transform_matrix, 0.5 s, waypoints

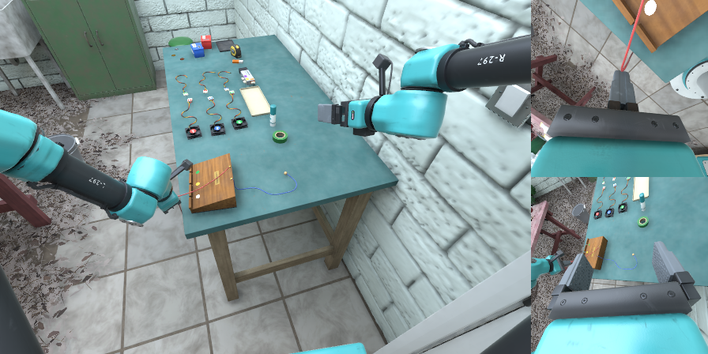R 569 -259 350, 81 39 -44, 33 -92 -20, 94. L 570 210 79, 36 6 -93, -76 -56 -33, 0. Camera 48 -11 720, 67 -9 -74, -13 -99 0
right matrix: 0.486 0.334 0.807 0.569 -0.013 -0.921 0.389 -0.259 0.874 -0.200 -0.444 0.350; gripper: 0.094
left matrix: 0.542 -0.760 0.358 0.570 -0.826 -0.560 0.063 0.210 0.152 -0.330 -0.932 0.079; gripper: 0.000

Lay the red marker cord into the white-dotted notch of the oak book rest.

left matrix: 0.542 -0.760 0.359 0.570 -0.826 -0.560 0.062 0.209 0.153 -0.330 -0.931 0.032
